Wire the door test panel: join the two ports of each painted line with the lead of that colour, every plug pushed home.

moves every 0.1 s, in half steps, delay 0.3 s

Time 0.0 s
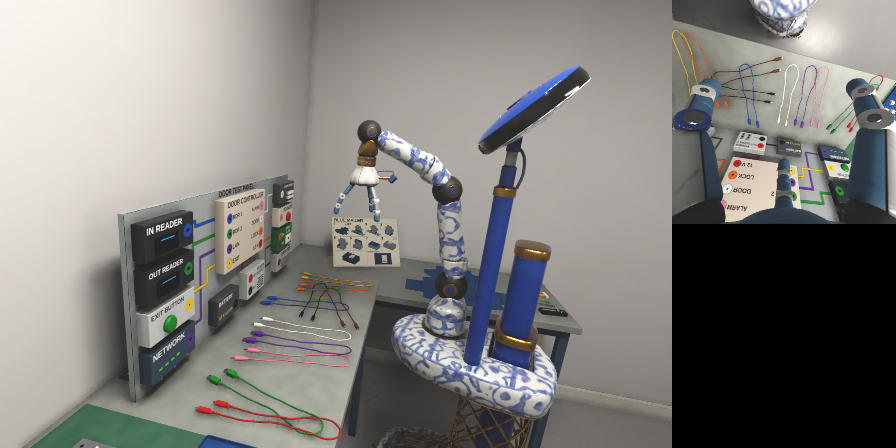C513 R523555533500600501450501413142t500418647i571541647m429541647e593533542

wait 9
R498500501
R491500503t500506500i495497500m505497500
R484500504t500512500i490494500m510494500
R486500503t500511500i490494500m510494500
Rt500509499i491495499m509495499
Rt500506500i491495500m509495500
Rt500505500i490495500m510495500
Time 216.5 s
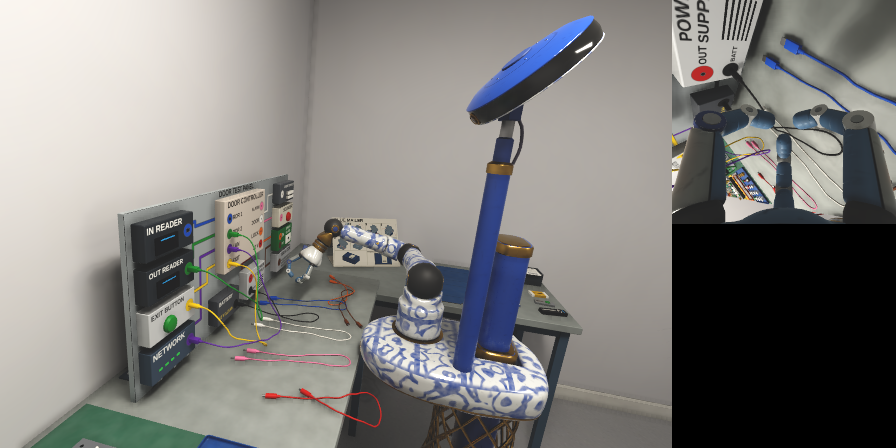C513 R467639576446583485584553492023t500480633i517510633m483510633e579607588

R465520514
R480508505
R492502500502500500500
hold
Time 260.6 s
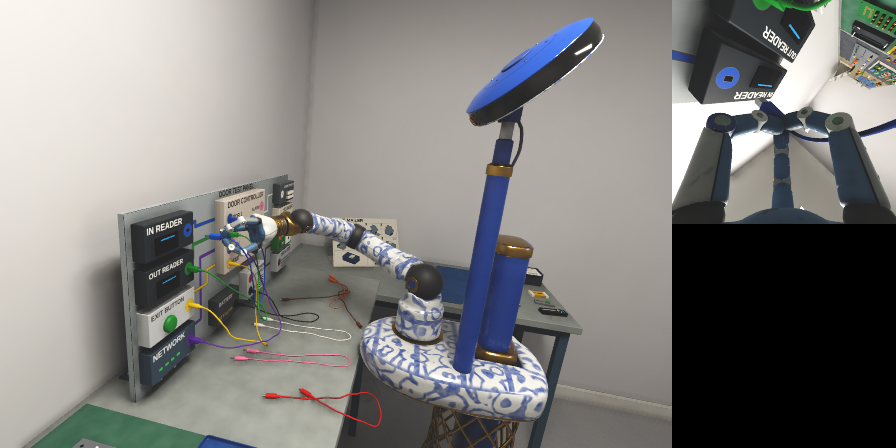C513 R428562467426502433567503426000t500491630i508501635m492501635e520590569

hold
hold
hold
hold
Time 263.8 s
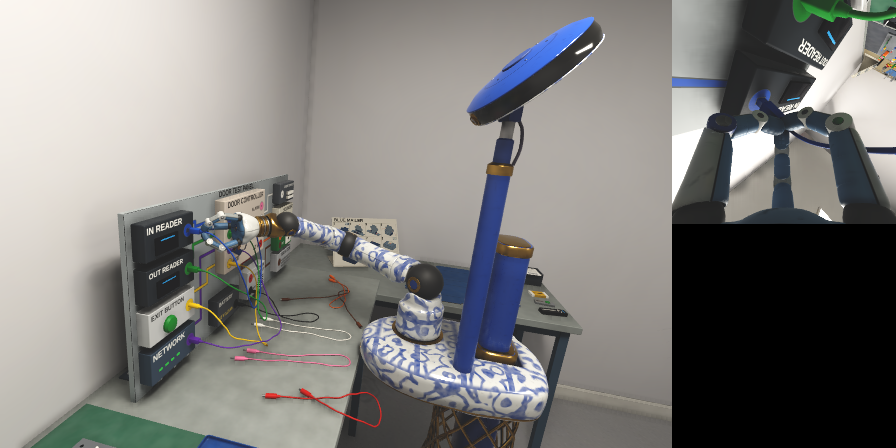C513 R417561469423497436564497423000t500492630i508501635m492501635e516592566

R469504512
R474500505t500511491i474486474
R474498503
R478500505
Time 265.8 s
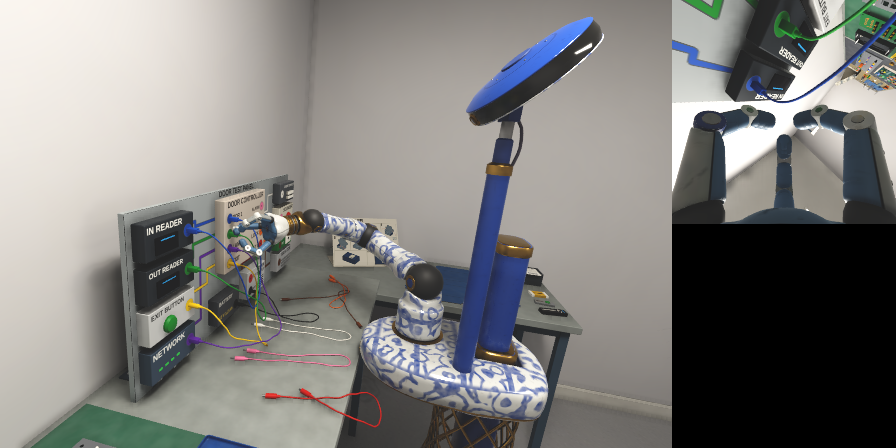C513 R441566480425508434566505425023t500481632i517510632m483510632e535587579

R590556565536484492500
R584560571538484494500
R578562576538484494500
R569564580540484494500
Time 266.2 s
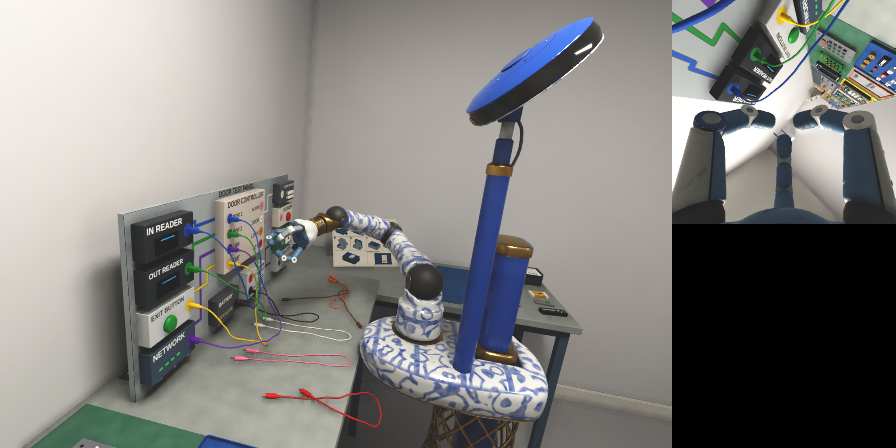C513 R464579494432530433573521435023t500481632i517510632m483510632e563589588

R561566585540484494500e556540499
R553566589542484496500e552536497
R545570594542486496500e552530495
R537572596542486496500e546520493
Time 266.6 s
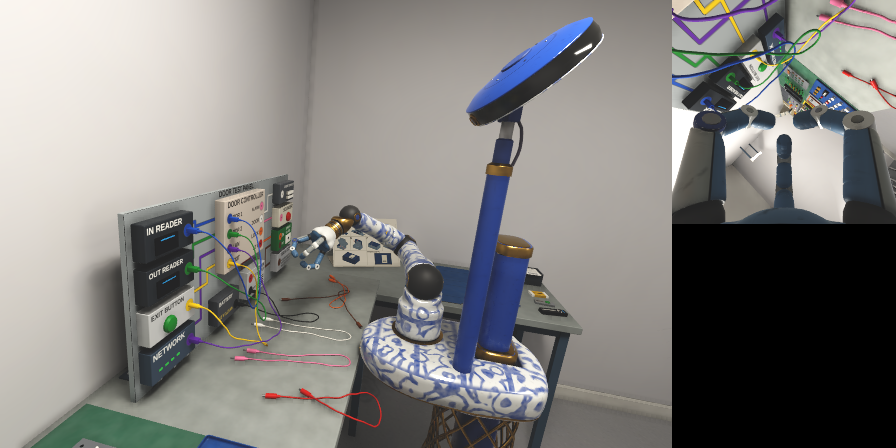C513 R480594512440550438580534450023t500481632i517510632m483510632e578600589

R529572597542486498500e544518494
R519572599540486500500e534516492
R512572602540488500500e528516492
R502574602540488500500e522516495
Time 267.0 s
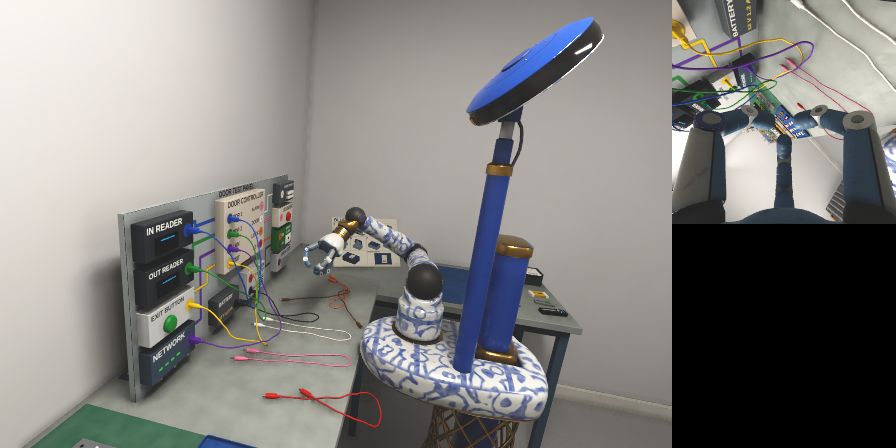C513 R488609532446568450584546471023t500481632i517510632m483510632e589607587

R494574603538488502500e512516495
R482574601538490502500e502516498
R471574600536490502500e494512500
R459572596534490502500e478512503
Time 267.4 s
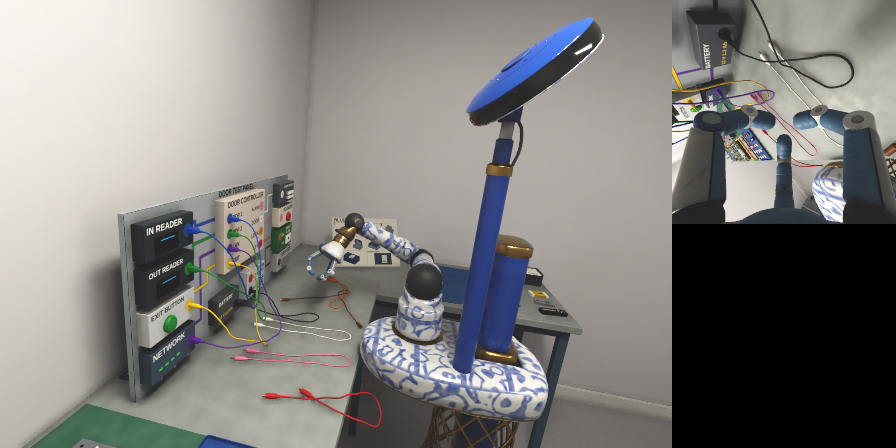C513 R489625555449579465585552492023t500481632i517510632m483510632e593612586

R447570589532492504500e466514504
R438560574528494504500e456514504
R437550556522494503500
R450534535514498501500
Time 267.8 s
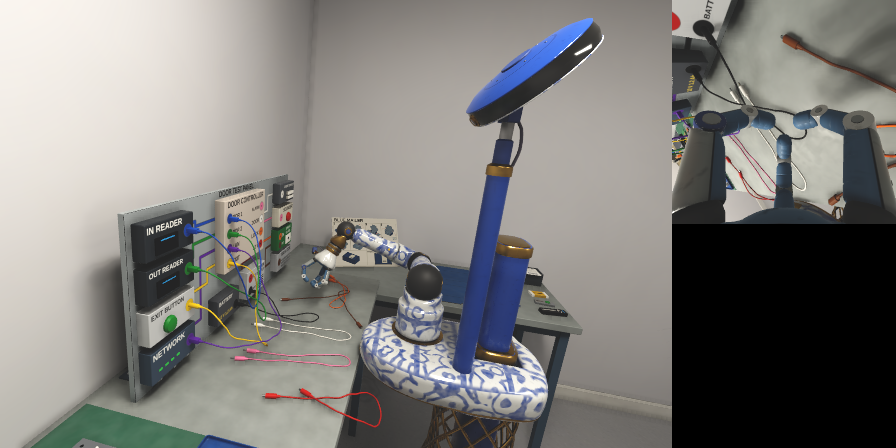C513 R481640575449584481584553511023t500481632i517510632m483510632e589615586

R465520518508500502500
R482508507
hold
R498500500
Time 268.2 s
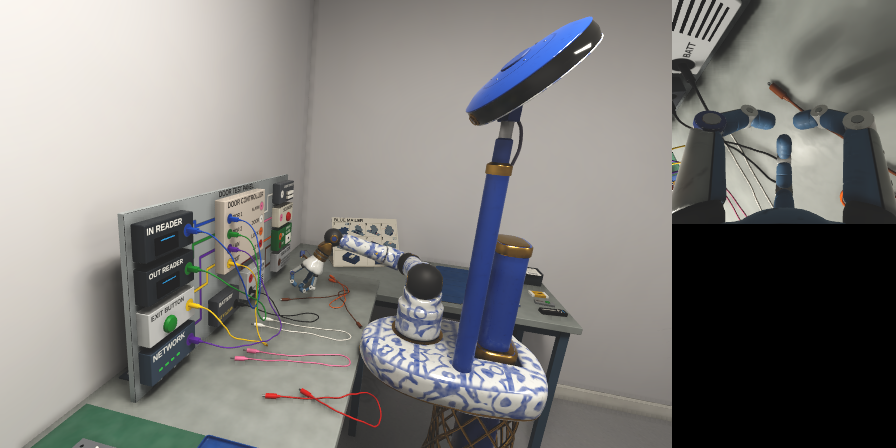C513 R470648584449585488583553519023t500481632i517510632m483510632e581616587

hold
hold
hold
R492510498e498492502
R484522497e492482504
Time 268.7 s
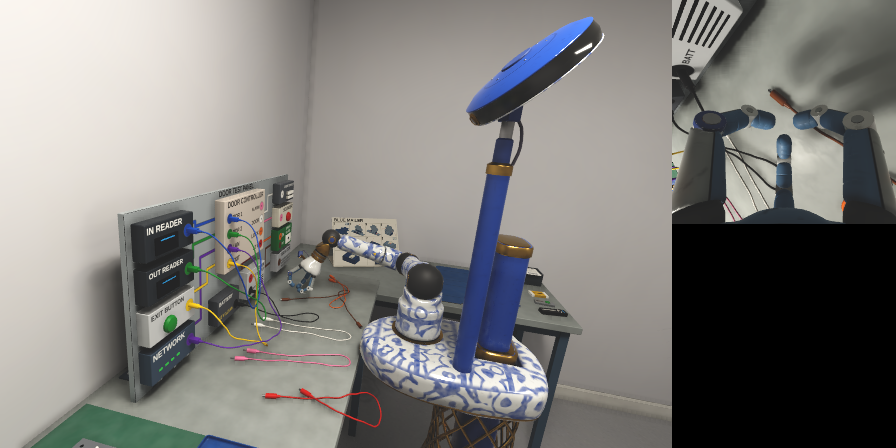C513 R469648584448585489583553519023t500481632i517510632m483510632e580616587

R476534495500498500500
R474540493
R478538493
R488532497500500500500
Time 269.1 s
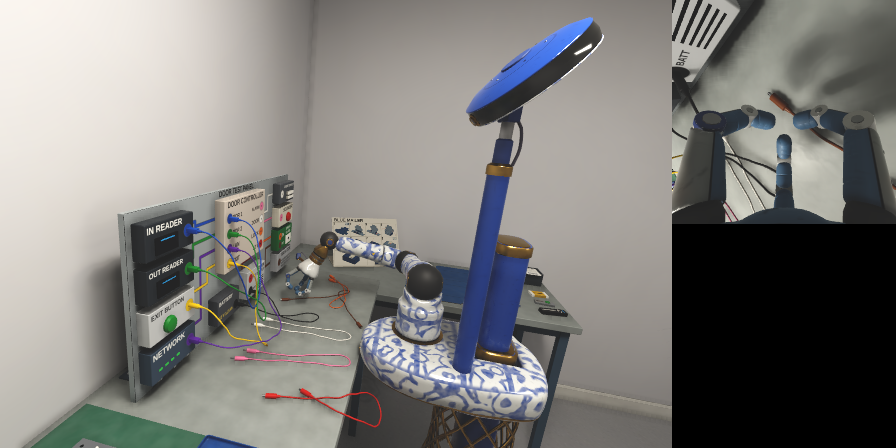C513 R466652584448585488582553520023t500481632i517510632m483510632e578614588

R496524498
R498514500e500498500
Re502490502
hold
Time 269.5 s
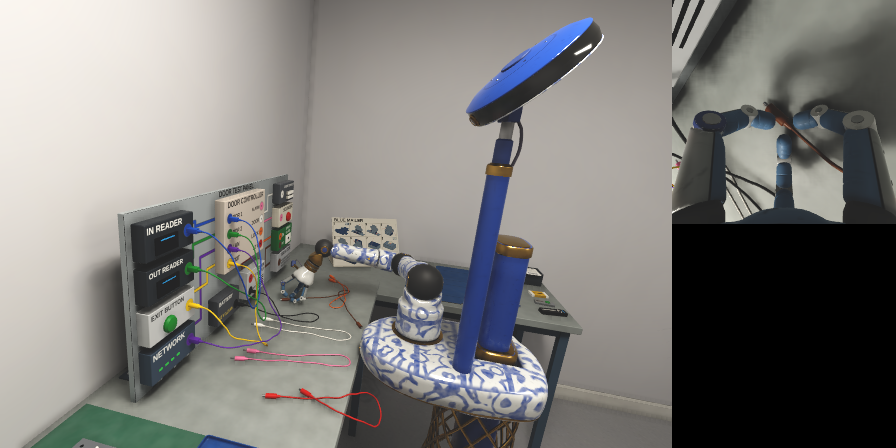C513 R463660583448585488582553520023t500481632i517510632m483510632e575617587

Ri500501501
Rt500503500i498500501m502500501
Rt500506500i496499501m504499501
Rt500505500
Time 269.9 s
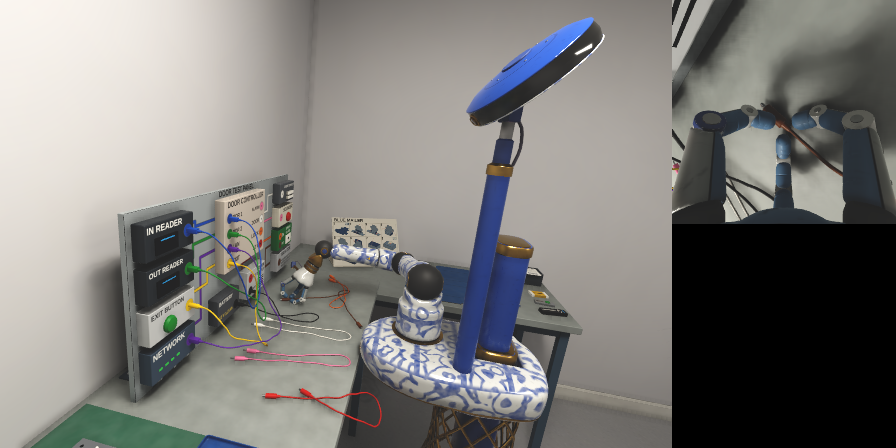C513 R463660583448585488582553520022t500481632i517509632m483509632e576615587

Rt500499500i496499500m504498500
Ri496498500m504497500
Rt500498501i496498500m504497500
Ri496498500m504498500
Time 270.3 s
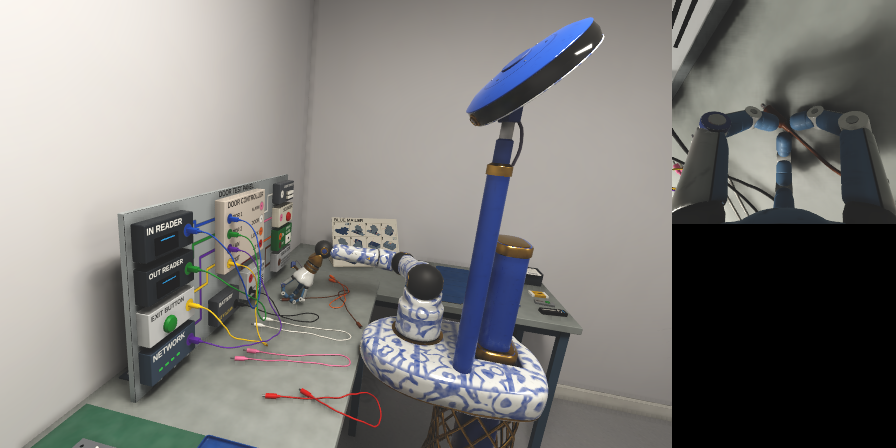C513 R462660583448585488582553520014t500485632i513507633m487508633e576616587

Ri496498500m505498500
Ri496498500m501500500
Rt500503499i496499498m504498497
Rt500504498i495498496m506497496
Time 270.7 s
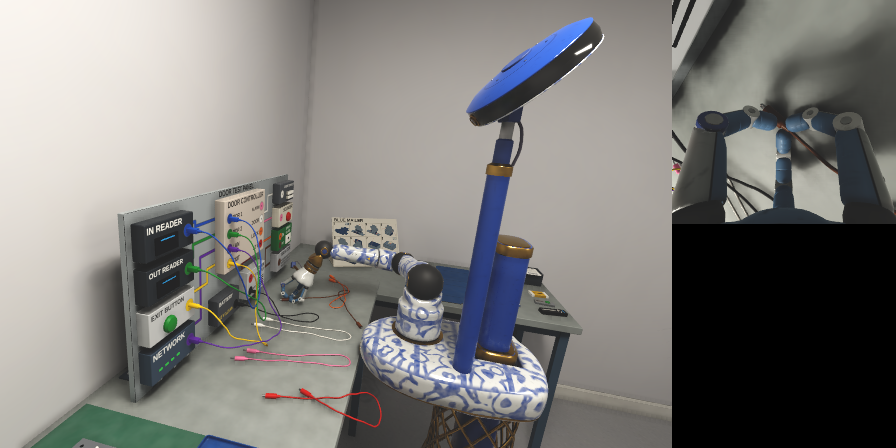C513 R463660583448585488582553520009t500483632i509505633m491505633e576616587

R500500498t500504498
R500494500
R498486500t500502500
R500482500t500502500i494498496m506498496
R500476500t500502499i493498495m507497495
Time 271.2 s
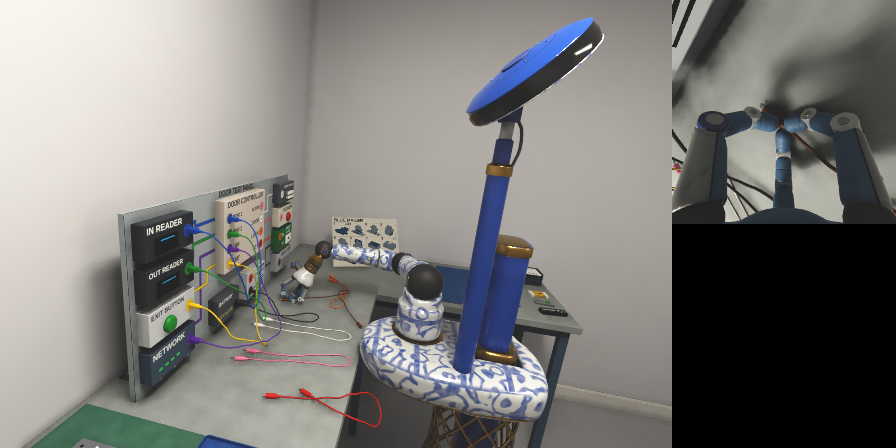C513 R463660583448585488582553520007t500486630i509504633m491504633e576615587

R500470500t500503499i492497495m508497495
R500472500i491497494m509496494
R500476500t500503500i490496494
R500486500t500502500i489497493m511496493
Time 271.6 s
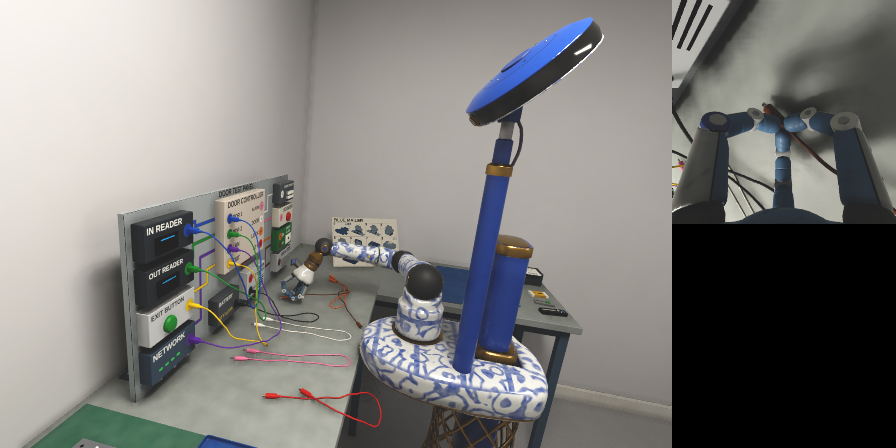C513 R462655583448585488582553520005t500488630i509503633m491503633e575612588

Rt500503499i488496492
Rt500503499i487496492m513496492
Rt500504499i486496491m513495491
R500498500t500504498i486495490m514495490
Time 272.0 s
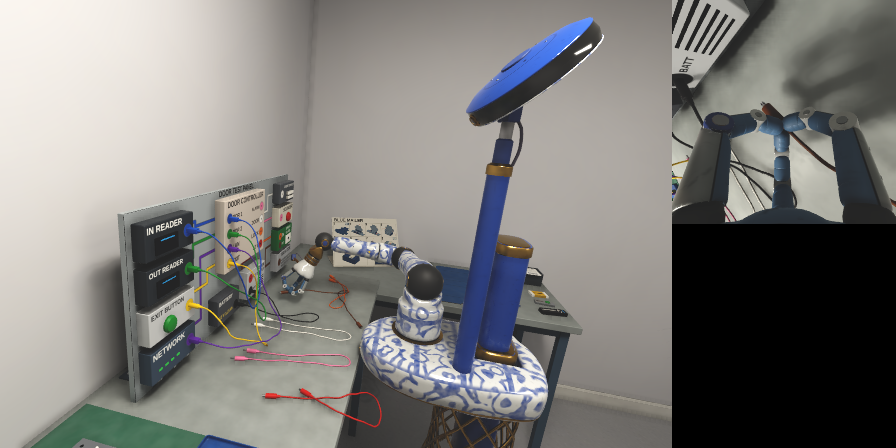C513 R462651583448585488582553520002t500490629i509502633m491502633e575610588

R502490500t500505497i484495488m516494488
R506478500t500506497i484494488e504500500
R514462503i483494487m517494487e514490501
R522448507498504502500t500507496i482493486m518493486e520482501
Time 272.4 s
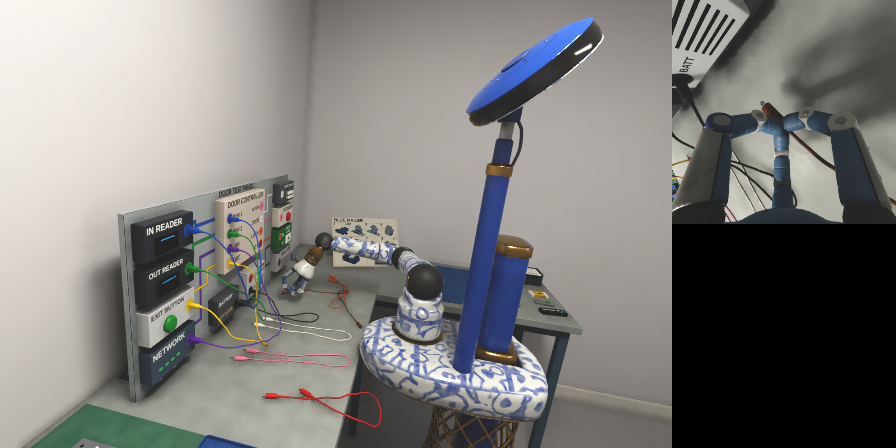C513 R462651583448585488582553520002t500491630i509502633m491502633e575610588

R531434510496510506500e538474500
R537424516497516512500t500508495i481492484m519492484e552476497
R545414522499522514500e560480495
R551406525499524514500t500509494i479492482m521491482
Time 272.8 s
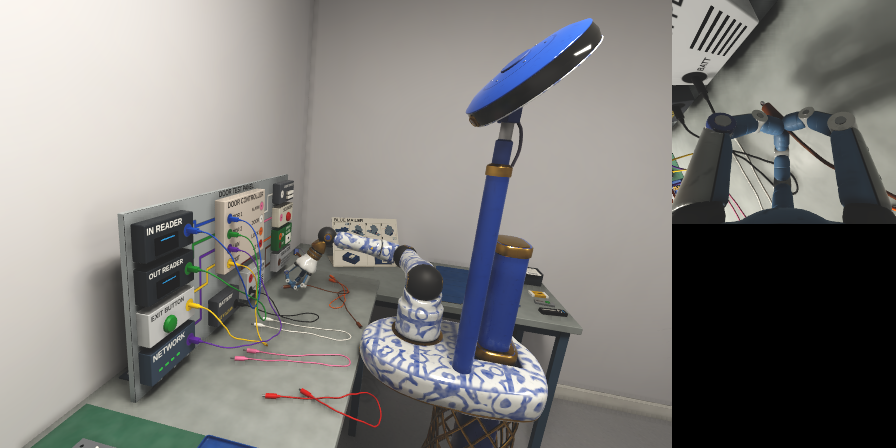C513 R466642584447584488582554518001t500492630i509502634m492502634e580606588

R554404527497526516500
R554402529499526516500t500510493i478491481m522491481
R552404529501524516500i478490480m522490480e553474485
R548402529501524516500t500511493i477490479m523490479e547474483
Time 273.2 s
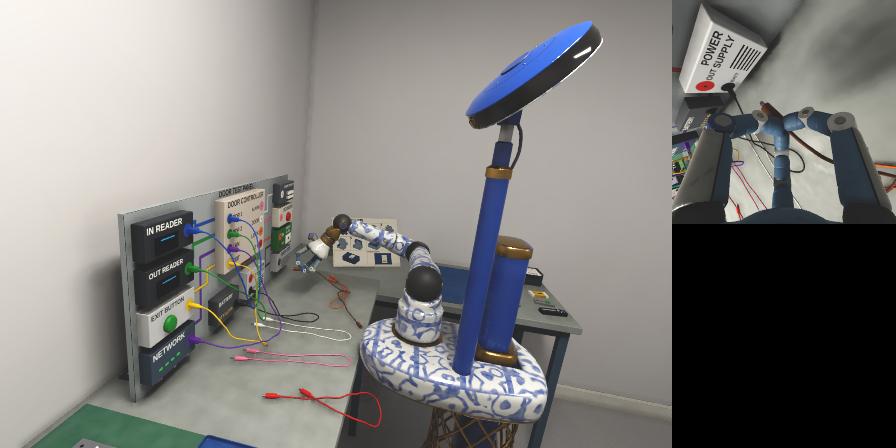C513 R476623589437578497578563504001t500492630i509502634m492502634e594601586

R546402530501526516500e541472484
R543400526503526516500t500512491i476489477m524489477
R539394524503526516500
R537394522503524516500
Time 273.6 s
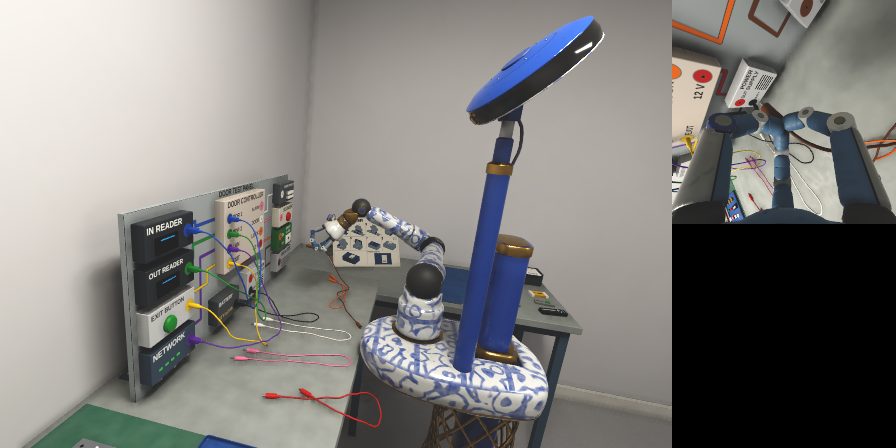C513 R487602595429569510569572490001t500492630i509502634m492502634e605595583

R533394520505524516500e521454481
R531394520507526516500e515452481
R527392517507526516500e507446482
R523390515509526516500
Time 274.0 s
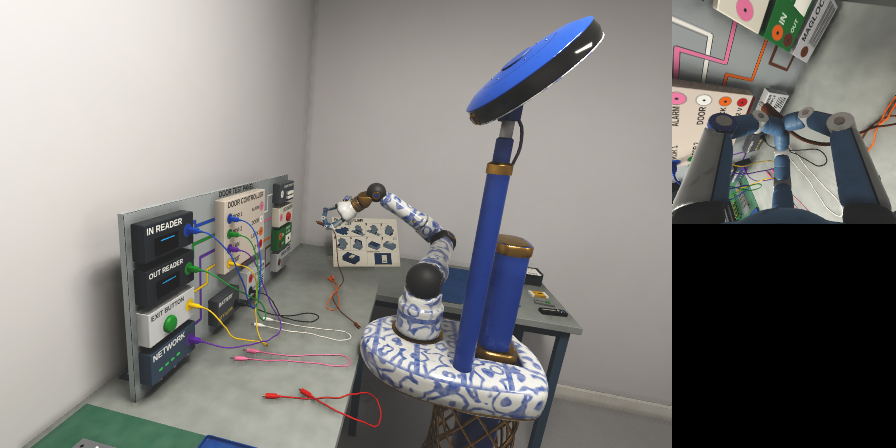C513 R496578601424560526557580480001t500492630i509502634m492502634e611584579

R519390513509526514500
R517388509509526514500
R512388507511526513500
R510388505511526513500
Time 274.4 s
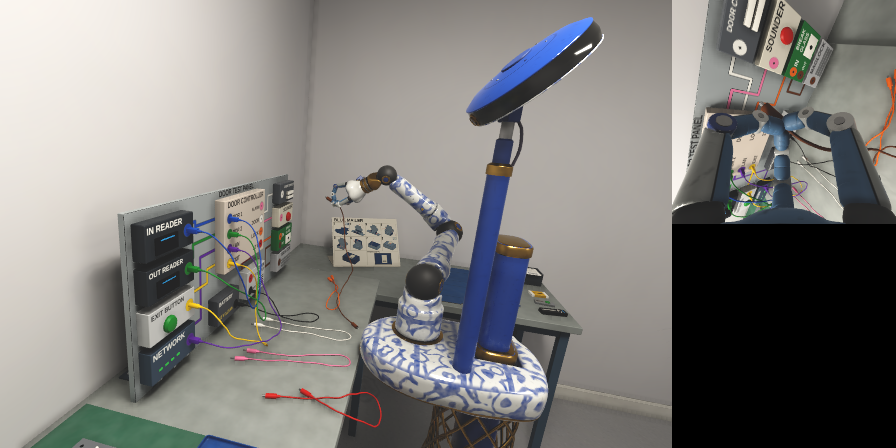C513 R501555604425550543543587475001t500492630i509502634m492502634e613571574

R506386506511526513500e476434471
R506386504513526513500
R504388502513526511500
R502388500513526511500
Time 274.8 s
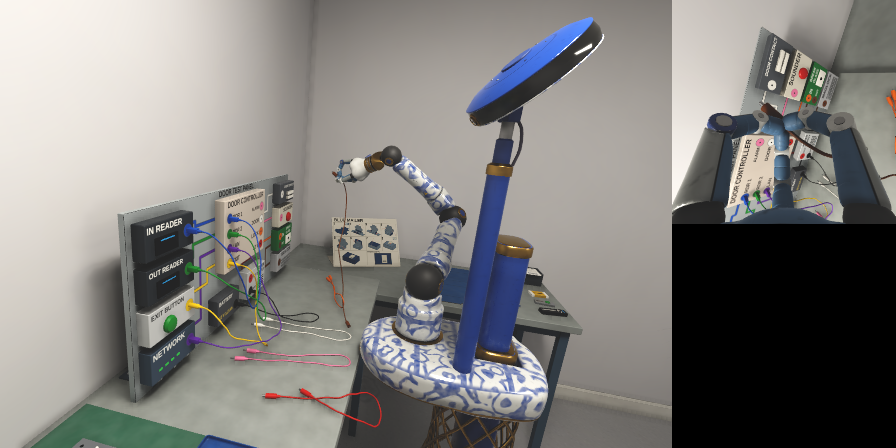C513 R504530606431539560529592474001t500492630i509502634m492502634e609556567

R500390500510518507500
R500392502506510504500
R500408502504504502500
R500428500
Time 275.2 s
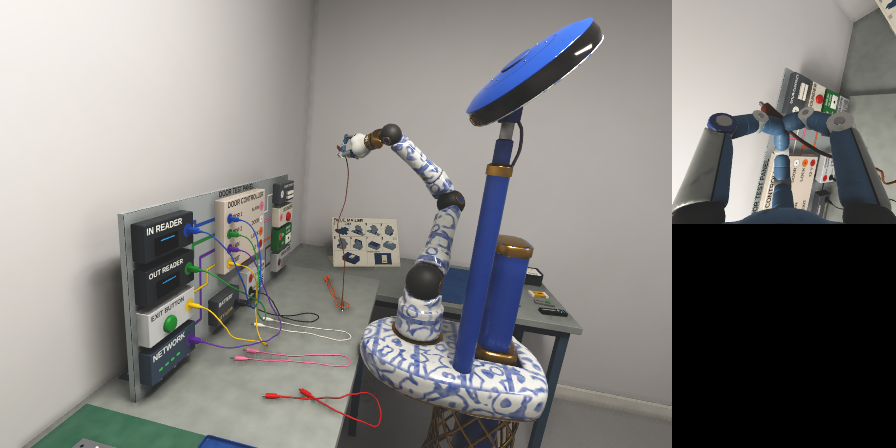C513 R505505607440529575517596477001t500492630i509502634m492502634e601541559

R500450502
R500470502
R500486500
hold
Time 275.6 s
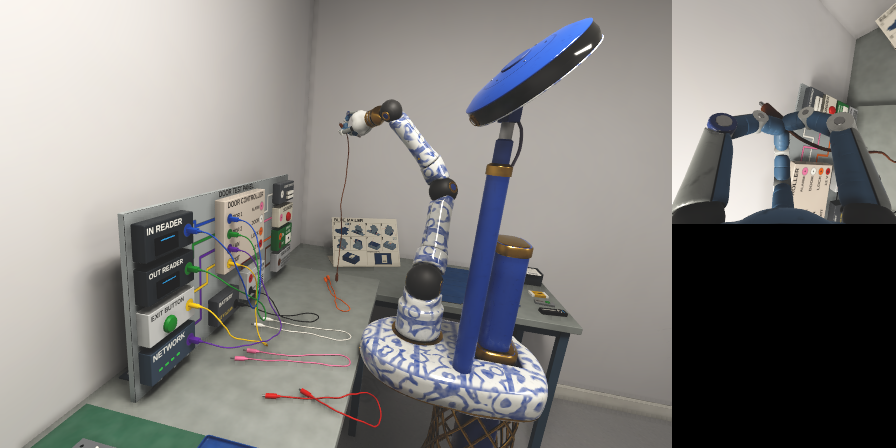C513 R505488607442527577516596478001t500492630i509502634m492502634e593534555

hold
hold
hold
hold
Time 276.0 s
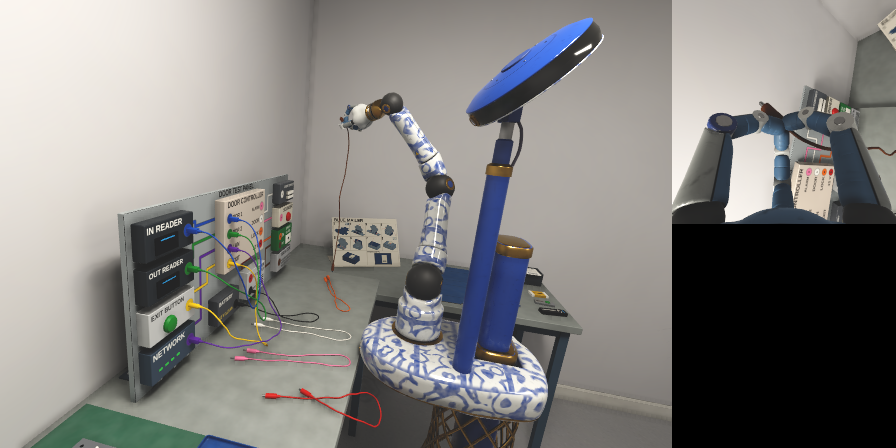C513 R505484607442526577516596479001t500492630i509502634m492502634e590533553

hold
hold
hold
hold
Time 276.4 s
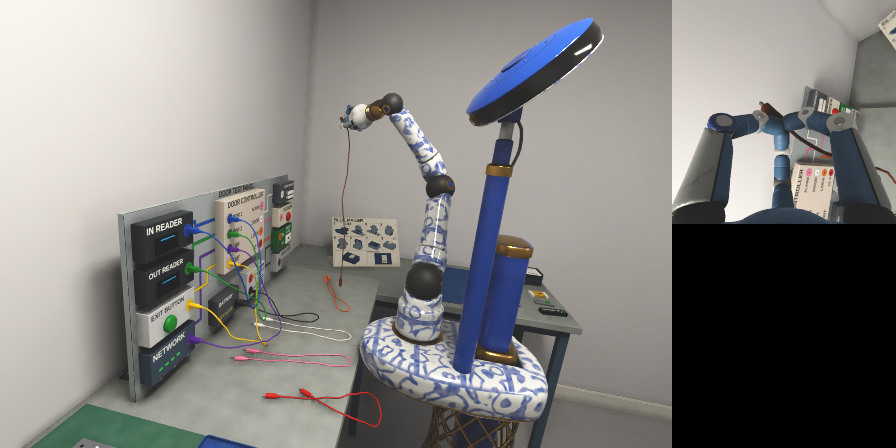C513 R505484607442526577516597479001t500492630i509502634m492502634e590533553

hold
hold
hold
hold
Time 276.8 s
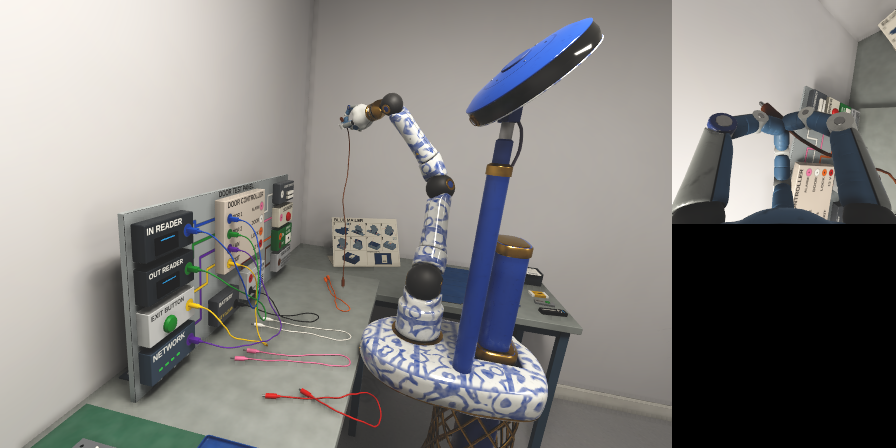C513 R505484607442526577516597479001t500492630i509502634m492502634e590533553

hold
hold
hold
hold
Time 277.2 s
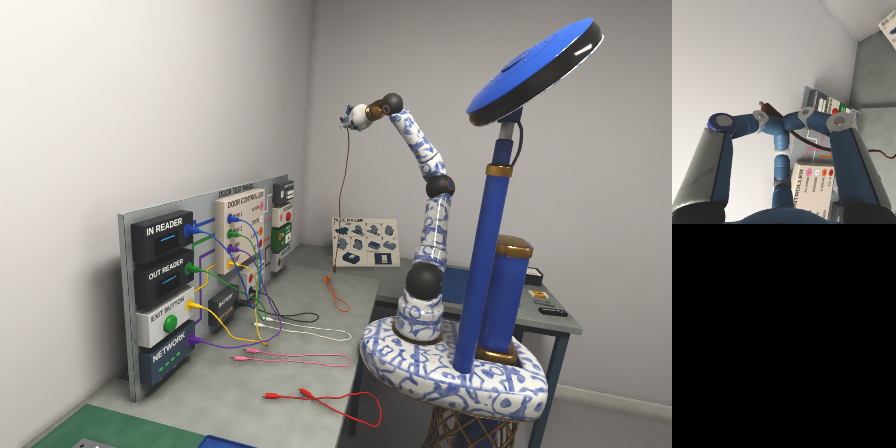C513 R505484607442526577516597479001t500492630i509502634m492502634e590533553

hold
hold
hold
hold
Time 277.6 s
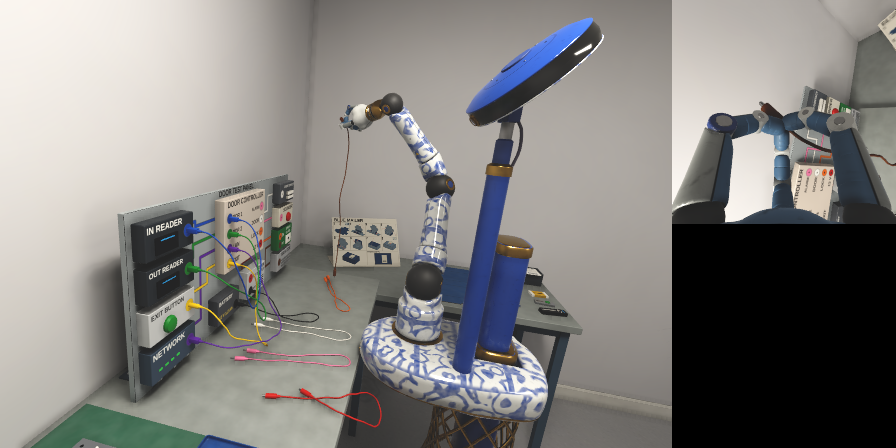C513 R505484607442526577516597479001t500492630i509502634m492502634e590533553

hold
hold
hold
hold
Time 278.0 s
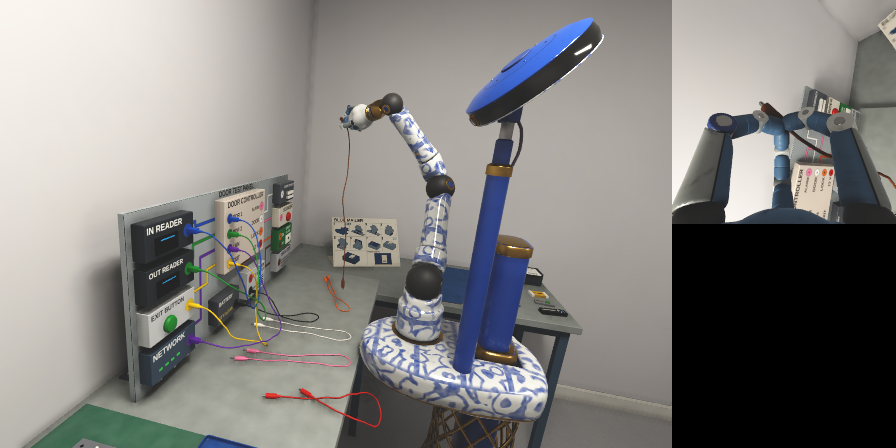C513 R505484607442526577516597479001t500492630i509502634m492502634e590533553

hold
hold
hold
hold
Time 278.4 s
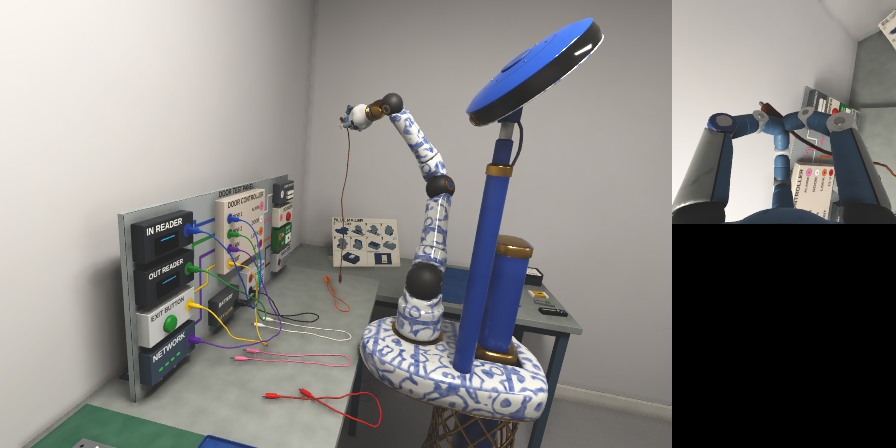C513 R505484607442526577516597479001t500492630i509502634m492502634e590533553

hold
hold
hold
hold
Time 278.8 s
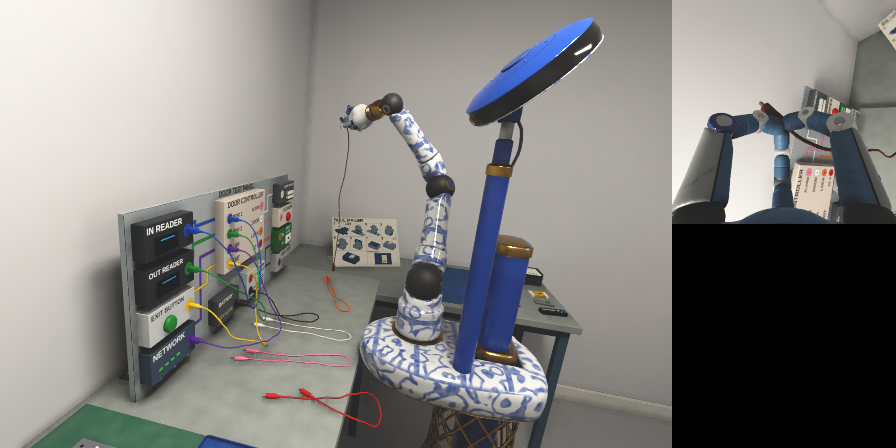C513 R505484607442526577516597479001t500492630i509502634m492502634e590533553

hold
hold
hold
hold
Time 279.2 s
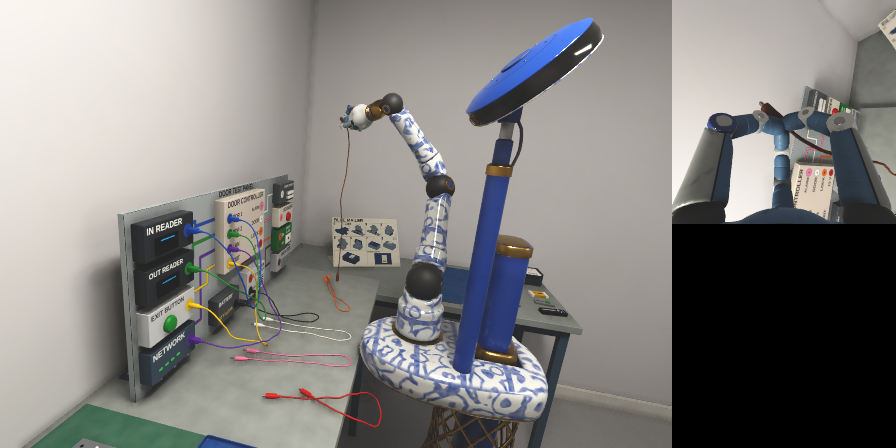C513 R505484607442526577516597479001t500492630i509502634m492502634e590533553

hold
hold
hold
hold
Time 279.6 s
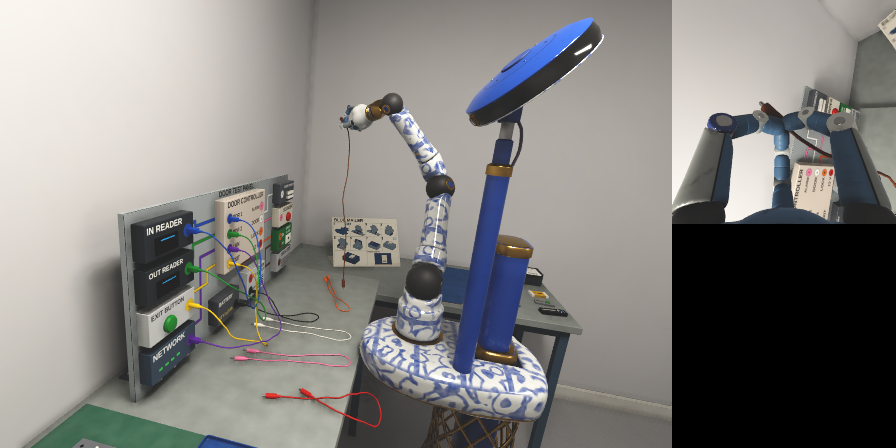C513 R505484607442526577516597479001t500492630i509502634m492502634e590533553

hold
hold
hold
hold
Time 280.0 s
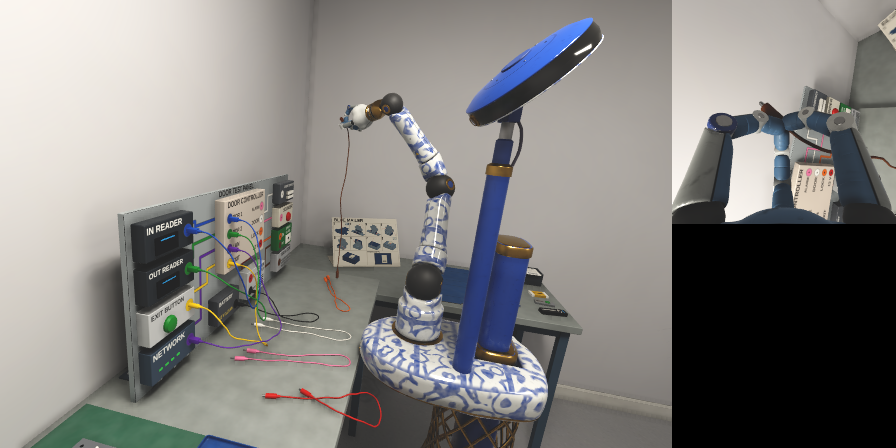C513 R505484607442526577516597479001t500492630i509502634m492502634e590533553

hold
hold
hold
hold
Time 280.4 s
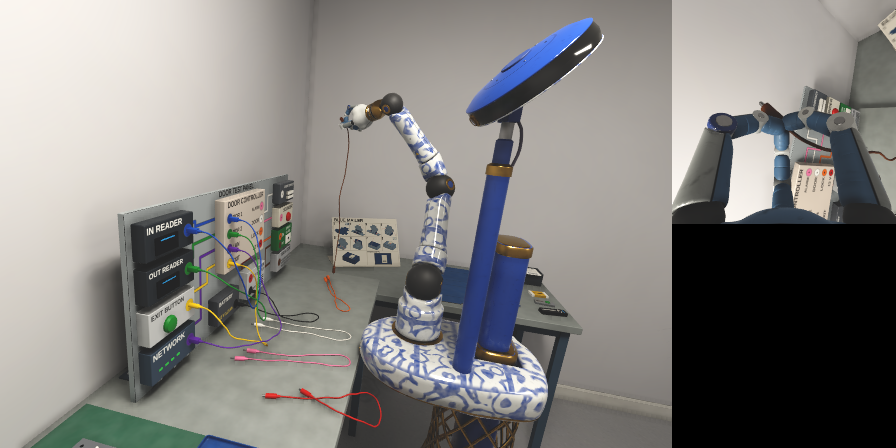C513 R505484607442526577516597479001t500492630i509502634m492502634e590533553

hold
hold
hold
hold
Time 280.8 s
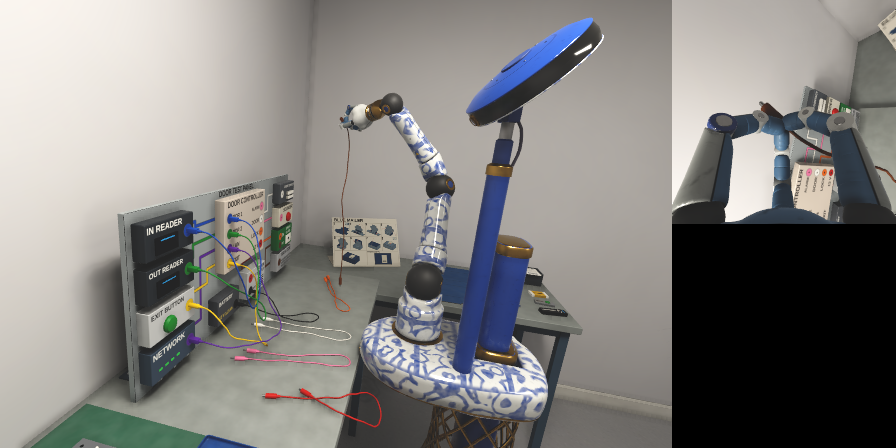C513 R505484607442526577516597479001t500492630i509502634m492502634e590533553

hold
hold
hold
hold
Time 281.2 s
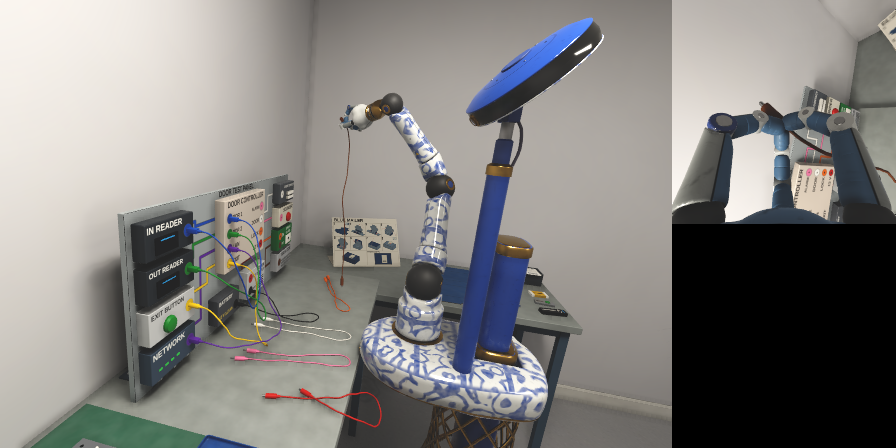C513 R505484607442526577516597479001t500492630i509502634m492502634e590533553

hold
hold
hold
hold
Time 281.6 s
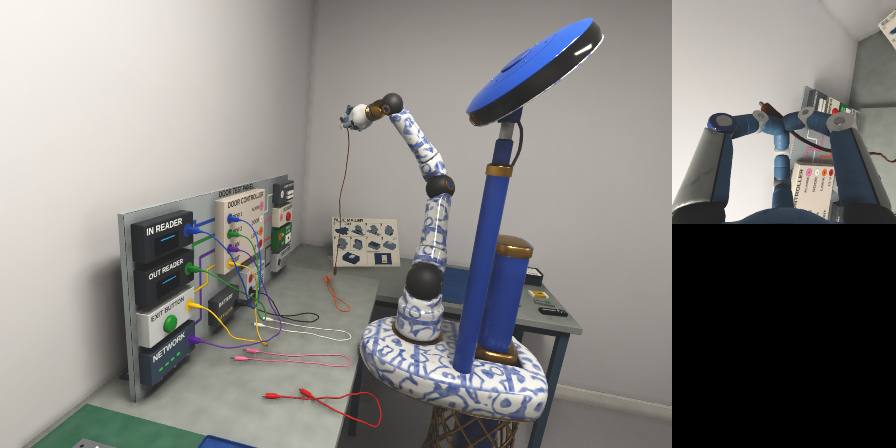C513 R505484607442526577516597479001t500492630i509502634m492502634e590533553

hold
hold
hold
hold
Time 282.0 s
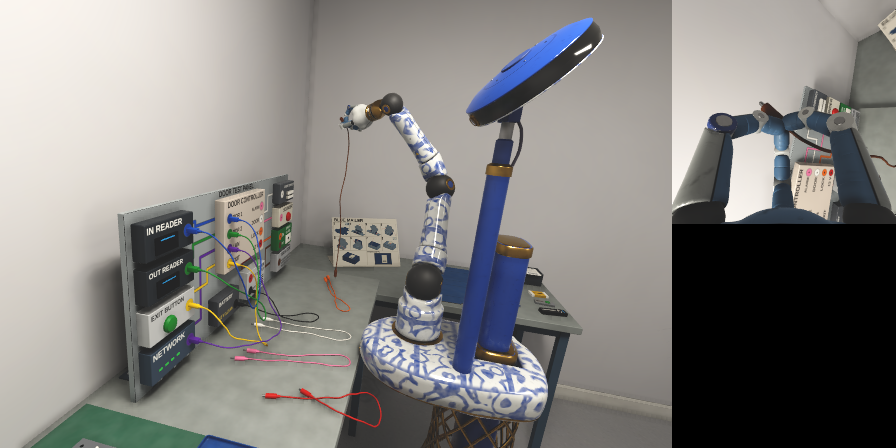C513 R505484607442526577516597479001t500492630i509502634m492502634e590533553

hold
hold
hold
hold
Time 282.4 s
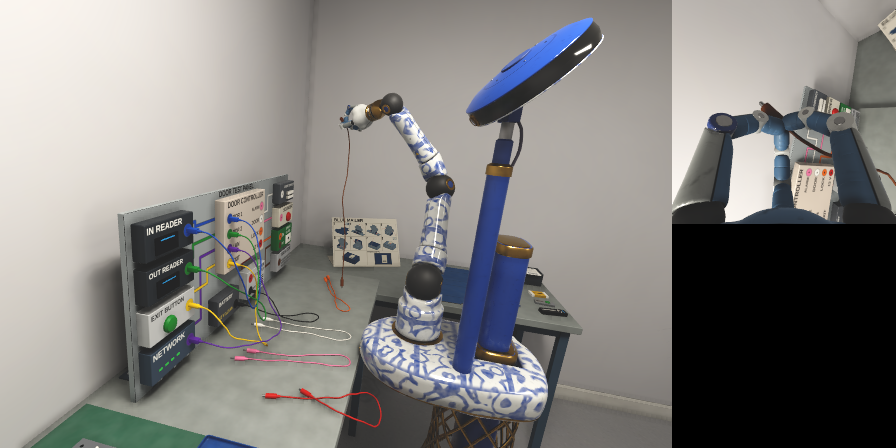C513 R505484607442526577516597479001t500492630i509502634m492502634e590533553

hold
hold
hold
hold
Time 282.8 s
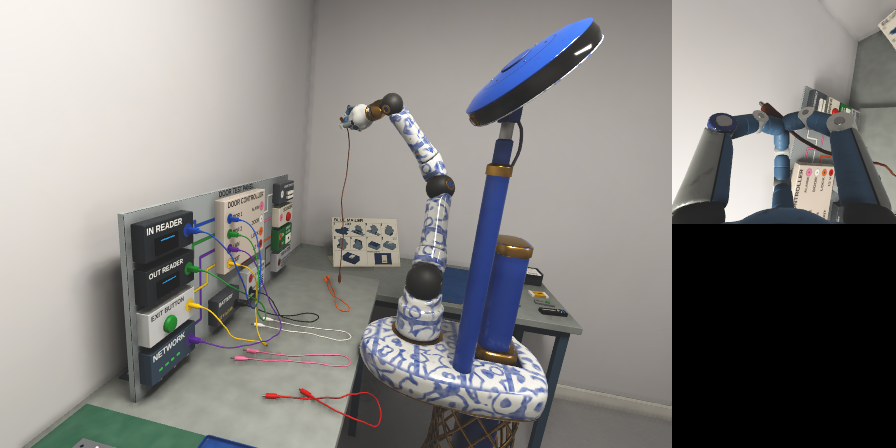C513 R505484607442526577516597479001t500492630i509502634m492502634e590533553

hold
hold
hold
hold
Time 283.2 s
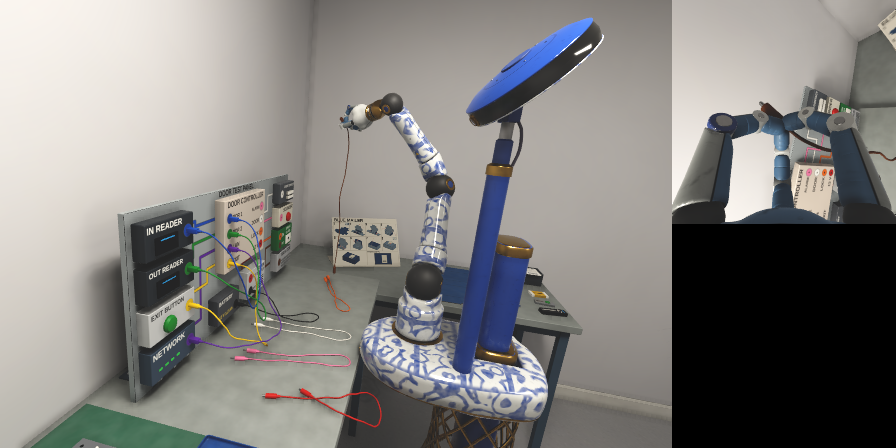C513 R505484607442526577516597479001t500492630i509502634m492502634e590533553

hold
hold
hold
hold
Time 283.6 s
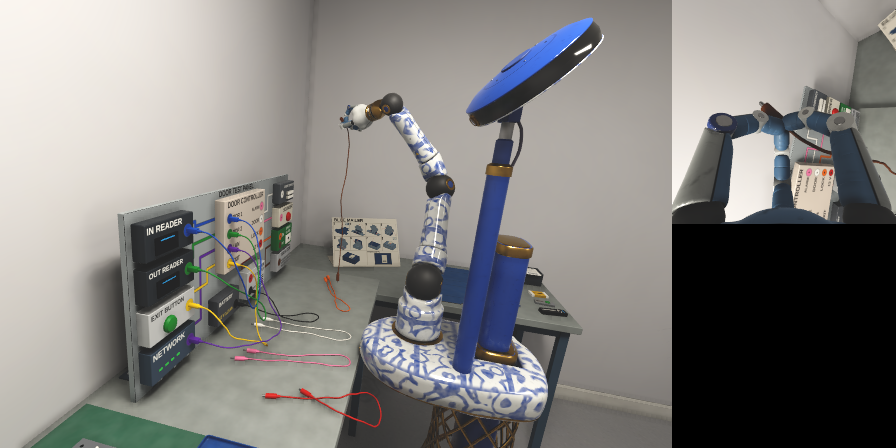C513 R505484607442526577516597479001t500492630i509502634m492502634e590533553

hold
hold
hold
hold
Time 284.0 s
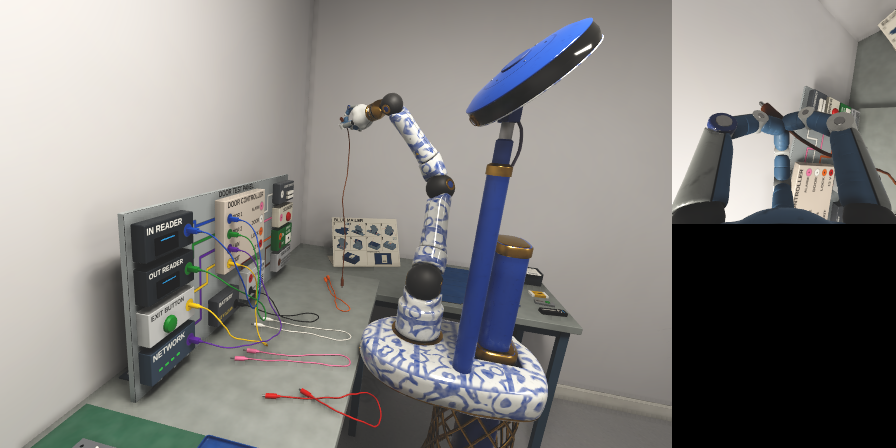C513 R505484607442526577516597479001t500492630i509502634m492502634e590533553

hold
hold
hold
hold
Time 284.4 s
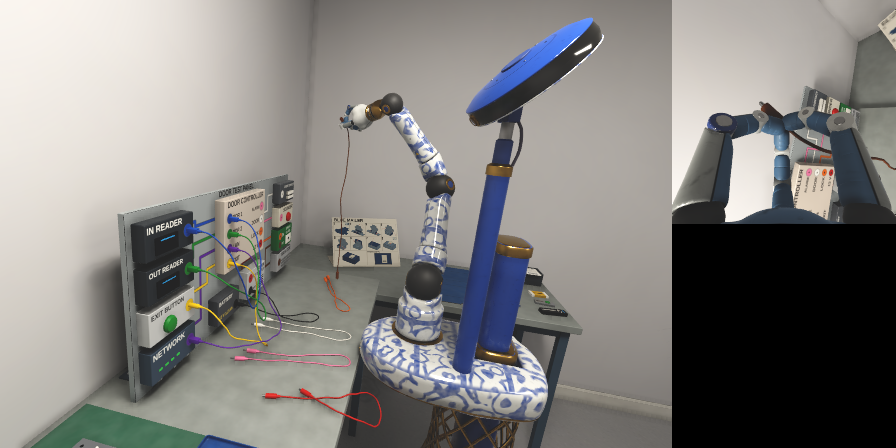C513 R505484607442526577516597479001t500492630i509502634m492502634e590533553

hold
hold
hold
hold
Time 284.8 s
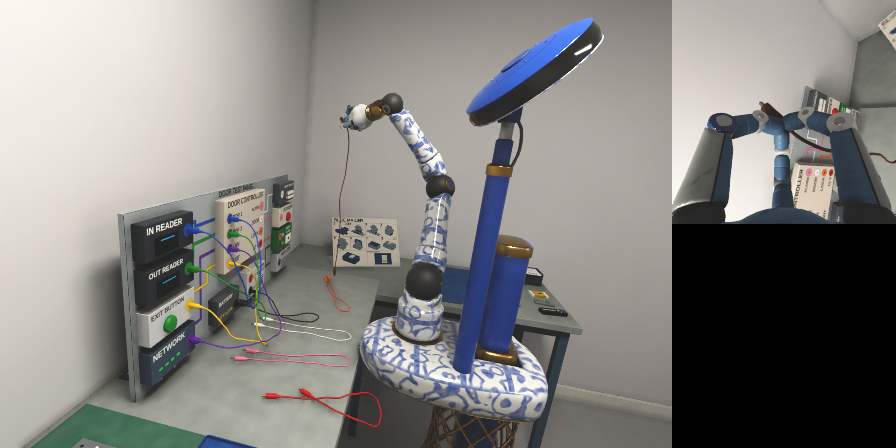C513 R505484607442526577516597479001t500492630i509502634m492502634e590533553

hold
hold
hold
hold
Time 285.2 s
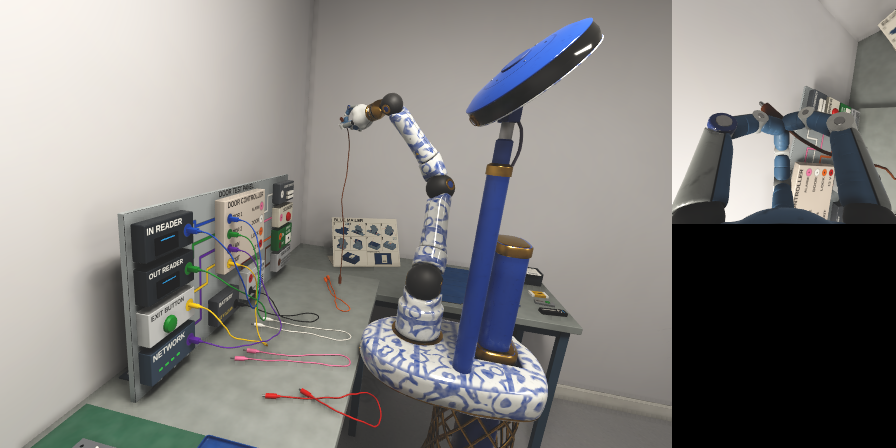C513 R505484607442526577516597479001t500492630i509502634m492502634e590533553

hold
hold
hold
hold
